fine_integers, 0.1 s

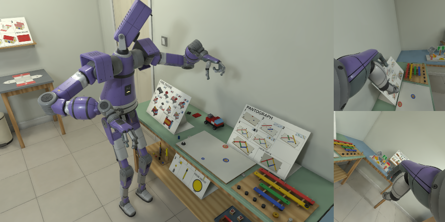R 457 -317 289, 40 -9 -91, 92 4 40, 42, tips 15 18 124, 24 75 125, 6 76 125, -10 40 66. L 514 288 483, 39 -24 -89, -87 -43 -26, 44, tips 15 -4 125, 15 -82 114, 6 -43 74, -10 -40 66. Base. Camera 1217 -854 981, -61 63 -48, 72 69 -1
45732,-31675,28880,19360,19740,3100,4228,1506,1802,12405,2386,7500,12542,619,7561,12491,-975,4027,6609,51432,28811,48291,-25377,16754,-7424,4401,1504,-374,12475,1518,-8228,11377,611,-4321,7434,-1023,-4008,6603,0,0,0

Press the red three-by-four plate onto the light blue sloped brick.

45722,-31653,28867,19361,19730,3086,4192,1457,1757,12405,2434,7477,12539,620,7556,12487,-974,4027,6617,49956,31720,44113,-23352,17904,-5349,3929,1509,-890,11723,1512,-8223,11284,613,-4320,7423,-1000,-3986,6667,8,5,2
